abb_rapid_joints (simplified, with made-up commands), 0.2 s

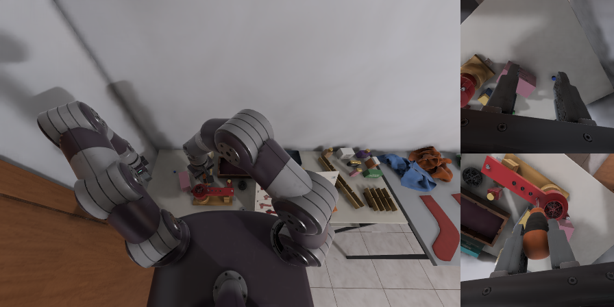R joints -49 24 29 90 0 37 7, 323 119 1078, 0 0 -100, -67 74 0, 29. L joints 38 36 20 101 0 24 -85, 362 422 1017, -1 -1 -100, 74 68 -1, 46. Torso joints 865. Base. Head 0 56. Camera 13 3 1729, 56 0 -83, 0 -100 0
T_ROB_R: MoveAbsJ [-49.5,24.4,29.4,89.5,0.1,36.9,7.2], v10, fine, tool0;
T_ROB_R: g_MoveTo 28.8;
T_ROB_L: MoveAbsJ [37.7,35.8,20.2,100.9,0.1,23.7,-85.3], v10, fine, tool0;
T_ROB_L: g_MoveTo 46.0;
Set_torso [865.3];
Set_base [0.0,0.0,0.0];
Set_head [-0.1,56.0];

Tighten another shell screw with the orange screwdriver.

T_ROB_R: MoveAbsJ [-49.5,24.2,29.5,89.8,-0.7,36.4,-20.6], v10, fine, tool0;
T_ROB_R: g_MoveTo 17.5;
Set_base [0.1,0.0,0.0];
